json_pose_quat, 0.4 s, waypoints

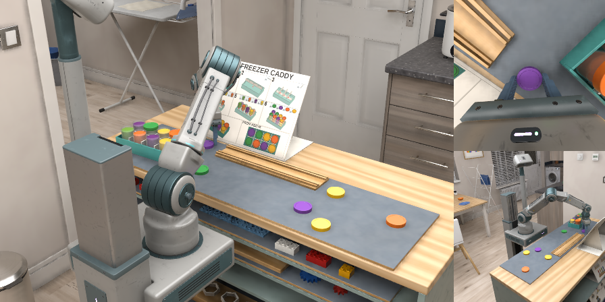R 546 299 24, 0 -1 -100, -76 65 -1, 53. Base. Camera -840 -948 910, 69 57 -44, 63 -78 -2
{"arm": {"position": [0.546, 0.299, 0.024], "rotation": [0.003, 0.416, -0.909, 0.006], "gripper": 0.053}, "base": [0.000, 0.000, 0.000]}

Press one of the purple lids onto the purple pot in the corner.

{"arm": {"position": [0.546, 0.300, 0.031], "gripper": 0.039}}
